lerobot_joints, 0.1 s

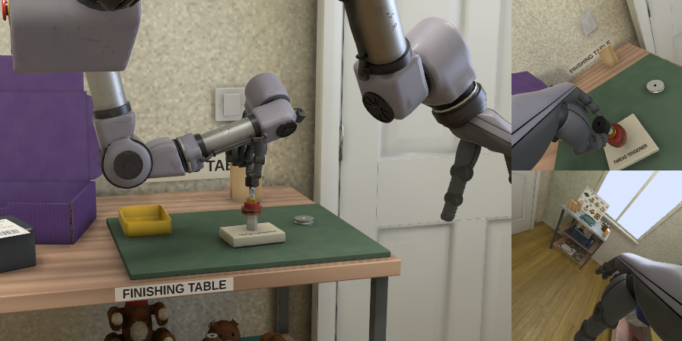R joints -45 118 120 16 -27 104, 487 -386 271, 0 0 -100, 100 0 0, 96, tips 15 -12 123, 26 105 124, 5 106 125, -16 106 122, -40 102 103. L joints 5 2 103 -39 -109 84, 392 391 155, -1 3 -100, 13 -99 -3, 15, tips 14 -26 124, 22 -68 127, 5 -45 63, -12 -43 56, -28 -40 51. Torso joints 787. Base. Camera -78 -1260 524, 27 94 -20, 96 -28 0
{"right_j1.pos": -44.9, "right_j2.pos": 117.8, "right_j3.pos": 119.6, "right_j4.pos": 16.1, "right_j5.pos": -26.7, "right_j6.pos": 103.5, "right_grip.pos": 100, "right_thumb_x.pos": 15.0, "right_thumb_y.pos": -12.0, "right_thumb_z.pos": 123.1, "right_index_x.pos": 25.9, "right_index_y.pos": 105.4, "right_index_z.pos": 124.4, "right_middle_x.pos": 5.0, "right_middle_y.pos": 106.3, "right_middle_z.pos": 125.3, "right_ring_x.pos": -16.1, "right_ring_y.pos": 106.2, "right_ring_z.pos": 121.7, "right_little_x.pos": -39.7, "right_little_y.pos": 102.0, "right_little_z.pos": 103.2, "left_j1.pos": 5.4, "left_j2.pos": 1.8, "left_j3.pos": 103.0, "left_j4.pos": -38.9, "left_j5.pos": -109.5, "left_j6.pos": 84.4, "left_grip.pos": 16, "left_thumb_x.pos": 14.0, "left_thumb_y.pos": -26.3, "left_thumb_z.pos": 123.9, "left_index_x.pos": 22.3, "left_index_y.pos": -67.7, "left_index_z.pos": 126.6, "left_middle_x.pos": 5.0, "left_middle_y.pos": -44.9, "left_middle_z.pos": 63.0, "left_ring_x.pos": -11.8, "left_ring_y.pos": -43.2, "left_ring_z.pos": 55.7, "left_little_x.pos": -27.7, "left_little_y.pos": -39.8, "left_little_z.pos": 51.1, "t1.pos": 787.4, "forward.pos": 0.0, "left.pos": 0.0, "turn_left.pos": 0.0}

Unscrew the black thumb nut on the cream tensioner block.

{"right_j1.pos": -44.9, "right_j2.pos": 117.7, "right_j3.pos": 119.6, "right_j4.pos": 16.1, "right_j5.pos": -26.7, "right_j6.pos": 103.5, "right_grip.pos": 100, "right_thumb_x.pos": 15.0, "right_thumb_y.pos": -12.0, "right_thumb_z.pos": 123.1, "right_index_x.pos": 25.9, "right_index_y.pos": 105.4, "right_index_z.pos": 124.4, "right_middle_x.pos": 5.0, "right_middle_y.pos": 106.3, "right_middle_z.pos": 125.3, "right_ring_x.pos": -16.1, "right_ring_y.pos": 106.2, "right_ring_z.pos": 121.8, "right_little_x.pos": -39.7, "right_little_y.pos": 102.0, "right_little_z.pos": 103.2, "left_j1.pos": 2.6, "left_j2.pos": 2.0, "left_j3.pos": 106.5, "left_j4.pos": -37.8, "left_j5.pos": -104.3, "left_j6.pos": 76.9, "left_grip.pos": 16, "left_thumb_x.pos": 14.6, "left_thumb_y.pos": -26.0, "left_thumb_z.pos": 123.8, "left_index_x.pos": 22.2, "left_index_y.pos": -67.2, "left_index_z.pos": 125.8, "left_middle_x.pos": 5.0, "left_middle_y.pos": -45.0, "left_middle_z.pos": 63.0, "left_ring_x.pos": -11.7, "left_ring_y.pos": -43.3, "left_ring_z.pos": 55.7, "left_little_x.pos": -27.4, "left_little_y.pos": -39.9, "left_little_z.pos": 51.0, "t1.pos": 787.3, "forward.pos": 0.0, "left.pos": 0.1, "turn_left.pos": 0.0}
